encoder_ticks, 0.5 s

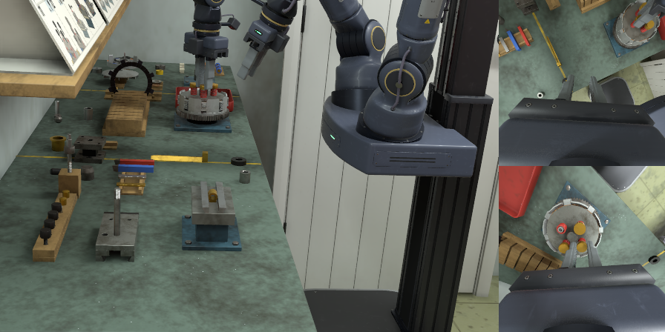R joints -38 49 -16 76 -6 65 168, 508 14 113, 0 0 -100, -66 75 0, 19. L joints -27 0 -29 114 -7 44 -33, 429 238 194, 36 -22 -91, -51 -86 1, 30. Torso joints 504. Base. Camera 606 1759 507, -12 -94 -33, -99 11 7
1611,2607,1866,2911,1978,2792,3963,19,1746,2052,1714,3344,1969,2554,1672,30,504,0,0,2048

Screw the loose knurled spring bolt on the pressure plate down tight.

1611,2608,1866,2910,1977,2794,3963,34,1746,2052,1714,3344,1969,2554,1672,30,504,0,0,2048
